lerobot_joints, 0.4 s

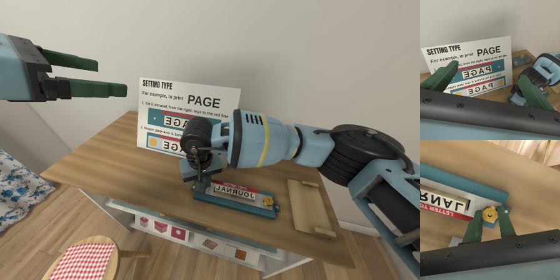R joints 116 8 -90 93 -95 91 -113, 465 31 858, 2 -2 -100, -31 95 -3, 27. L joints 93 51 -15 132 -104 82 17, 482 205 1190, 74 -56 -37, -65 -75 -17, 110. Torso joints 362. Base. Camera 214 2 1271, 75 2 -66, 2 -100 0
{"right_j1.pos": 116.4, "right_j2.pos": 8.0, "right_j3.pos": -90.1, "right_j4.pos": 93.1, "right_j5.pos": -95.2, "right_j6.pos": 90.7, "right_j7.pos": -113.1, "right_grip.pos": 24, "left_j1.pos": 93.5, "left_j2.pos": 50.6, "left_j3.pos": -14.9, "left_j4.pos": 131.9, "left_j5.pos": -104.3, "left_j6.pos": 82.2, "left_j7.pos": 17.5, "left_grip.pos": 100, "t1.pos": 362.2, "forward.pos": 0.0, "left.pos": 0.0, "turn_left.pos": 0.0}

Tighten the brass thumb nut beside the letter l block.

{"right_j1.pos": 115.9, "right_j2.pos": 8.0, "right_j3.pos": -89.5, "right_j4.pos": 93.2, "right_j5.pos": -95.8, "right_j6.pos": 91.2, "right_j7.pos": -93.0, "right_grip.pos": 19, "left_j1.pos": 93.5, "left_j2.pos": 50.6, "left_j3.pos": -14.9, "left_j4.pos": 131.9, "left_j5.pos": -104.3, "left_j6.pos": 82.2, "left_j7.pos": 17.5, "left_grip.pos": 100, "t1.pos": 362.2, "forward.pos": -0.2, "left.pos": -0.1, "turn_left.pos": 0.0}
